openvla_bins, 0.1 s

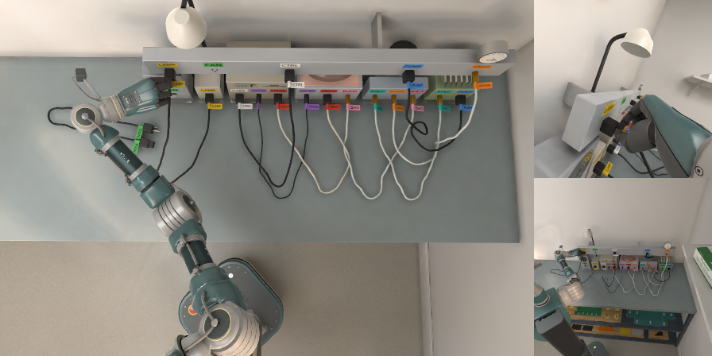R -266 -250 1083, 48 -36 80, 79 -22 -58, 0, tips 16 39 123, 16 54 124, 6 44 70, -10 41 63, -22 39 57. Base. Camera 2125, 0 -13 -99

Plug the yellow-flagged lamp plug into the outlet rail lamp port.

128 128 128 128 128 128 0 128 127 128 128 129 128 128 128 128 128 128 128 128 128 128 128 128 128
